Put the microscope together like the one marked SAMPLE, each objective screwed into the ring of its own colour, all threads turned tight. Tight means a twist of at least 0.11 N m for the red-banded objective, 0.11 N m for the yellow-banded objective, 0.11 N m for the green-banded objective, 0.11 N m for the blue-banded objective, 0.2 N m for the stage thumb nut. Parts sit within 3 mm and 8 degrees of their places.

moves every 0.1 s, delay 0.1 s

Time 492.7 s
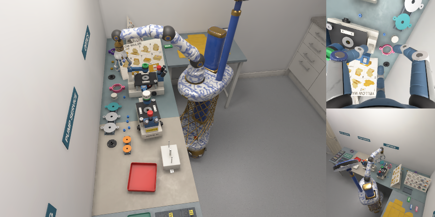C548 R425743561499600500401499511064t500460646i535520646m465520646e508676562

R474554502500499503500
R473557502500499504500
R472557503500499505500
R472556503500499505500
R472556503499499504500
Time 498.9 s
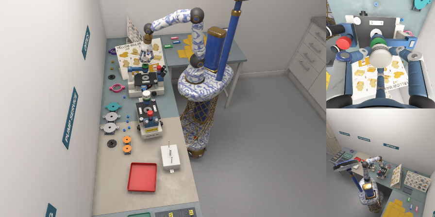C548 R466743587483599500407484534045t500469646i525515646m473516646e552654576

hold
hold
R500502499500500498500
R500505499
R499506499501500498500
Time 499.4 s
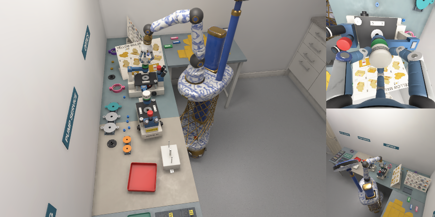C548 R466744586485599500407486534045t500469646i525515646m473516646e551654576

R499506499
R499506500
R499507500
R500508500
R500508500t500513495i486490494
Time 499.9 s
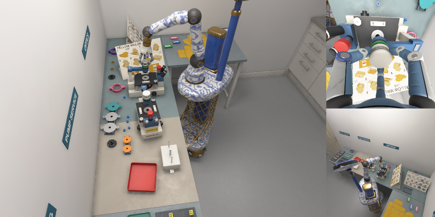C548 R466748586486599501407487534045t500469646i525515646m473516646e548654575

R500505500
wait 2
Rt500507498i493495498m508495498
Rt500501500i500500501m501500500
Rt500499500i501501500m499500500
Rt500499500i501501500m499501500
Rt500498500i501501500m498501500
Rt500497500i502501500m498501500
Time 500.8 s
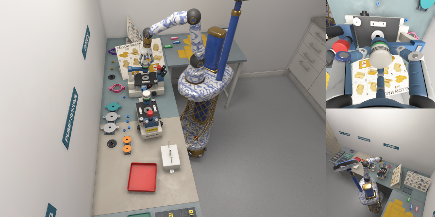C548 R466750586486599501407486534049t500467646i527516646m471517646e548654575

Rt500494500i506503500m495503500
Ri506503500
hold
Ri503501500
hold
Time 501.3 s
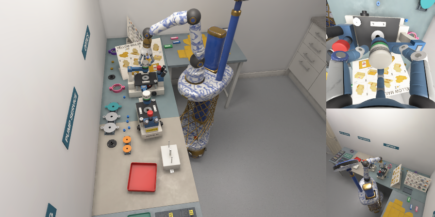C548 R466750586486599501407486534062t500461646i533519646m466520646e548654575

hold
R500488500
R502477500
R508471500
R515469499
R524473498
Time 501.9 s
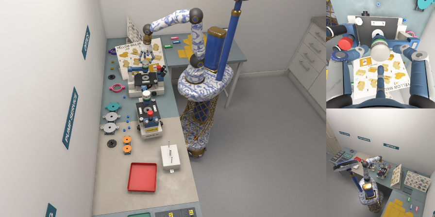C548 R468740586485599501407486534063t500461646i534519646m466520646e556653577

R530477497
R527483497
R520488498
R511494499
hold
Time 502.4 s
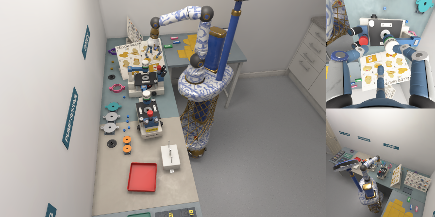C548 R481730585485599500407486534063t500461646i534519646m466520646e570653582

hold
hold
hold
hold
hold
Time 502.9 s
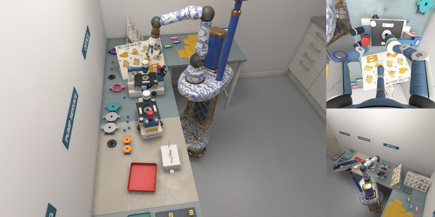C548 R481730585486599500407487534063t500461646i534519646m466520646e570653582

hold
hold
hold
hold
hold
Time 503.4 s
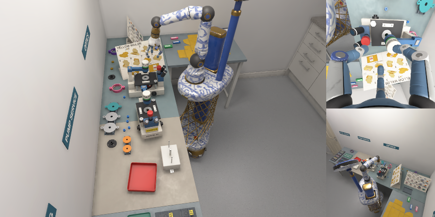C548 R481730585486599500407487534063t500461646i534519646m466520646e570653582

done
